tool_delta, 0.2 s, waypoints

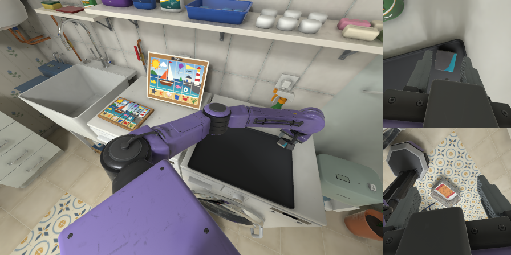R 519 145 -373, 0 100 0, 64 0 -77, 94. L 472 557 361, 26 93 24, 67 0 -74, 47. Base. Head 50 52. Camera 609, 0 79 61, 100 0 0

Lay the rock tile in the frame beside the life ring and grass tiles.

R500499500 L498499508500500499500 B500500500 E499500
